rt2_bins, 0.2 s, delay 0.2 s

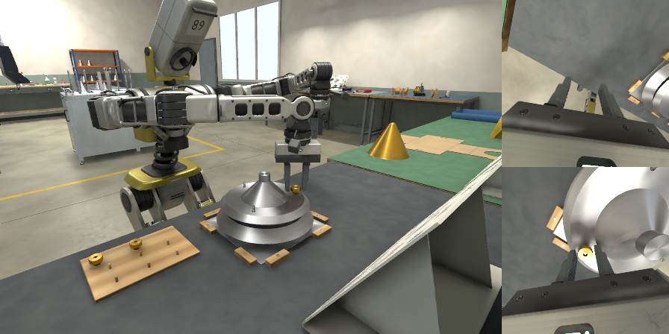R 534 43 927, 0 0 -100, -74 -67 0, 33. L 420 340 1002, 0 0 -100, 21 -98 0, 52. Base. Camera 911 -529 1224, -65 69 -34, 73 68 -1

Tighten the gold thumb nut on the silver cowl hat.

0 128 128 127 128 129 215 179 128 128 128 128 128 128 135 128 128 128
